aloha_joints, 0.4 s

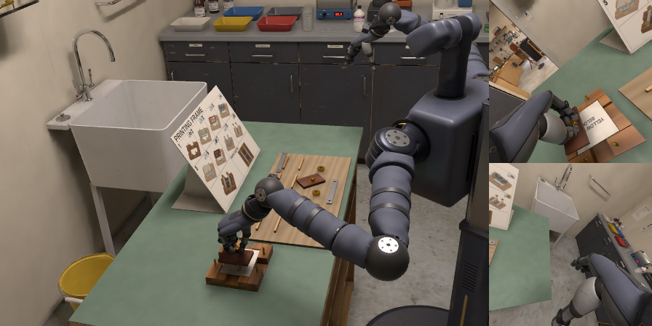R joints 97 54 -63 107 -106 97 -131, 537 -247 293, 0 0 -100, 100 0 0, 96, tips 15 -12 123, 21 106 124, 4 106 125, -13 107 122, -28 104 102. L joints 110 130 -102 125 64 -68 30, 286 578 83, 0 0 -100, -84 -54 0, 6, tips 15 -36 125, 24 -56 126, 6 -56 126, -10 -43 56, -22 -42 51. Torso joints 657. Base. Camera -607 1228 966, 68 -54 -50, -65 -75 -8
[1.924, 2.268, -1.780, 2.179, 1.112, -1.181, 0.520, 0.06, 0.015, -0.036, 0.125, 0.024, -0.056, 0.126, 0.006, -0.056, 0.126, -0.010, -0.043, 0.056, -0.022, -0.042, 0.051, 1.689, 0.935, -1.097, 1.873, -1.851, 1.693, -2.295, 1.00, 0.015, -0.012, 0.123, 0.021, 0.106, 0.124, 0.004, 0.106, 0.125, -0.013, 0.107, 0.122, -0.028, 0.104, 0.102, 0.657, 0.000, 0.000, 0.000]

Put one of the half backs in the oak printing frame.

[1.918, 2.275, -1.836, 2.175, 1.069, -1.133, 0.543, 0.00, 0.016, -0.044, 0.123, 0.023, -0.050, 0.124, 0.006, -0.053, 0.124, -0.010, -0.043, 0.057, -0.022, -0.042, 0.052, 1.689, 0.935, -1.097, 1.873, -1.851, 1.693, -2.294, 1.00, 0.015, -0.012, 0.123, 0.021, 0.106, 0.124, 0.004, 0.106, 0.125, -0.013, 0.107, 0.122, -0.028, 0.104, 0.102, 0.657, 0.000, 0.000, 0.000]
